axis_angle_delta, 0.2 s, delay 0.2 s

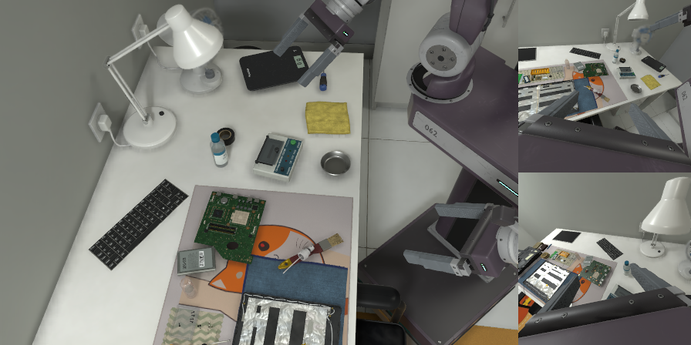R 315 -409 372, 77 -13 -62, -19 -98 -2, 110. L 376 61 324, 22 -74 -63, -97 -26 -3, 110. Camera 810 236 1109, -29 -50 -82, -80 59 -8

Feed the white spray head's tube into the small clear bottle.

right position: 0.0 0.0 -0.7
left position: 0.0 0.0 -0.7
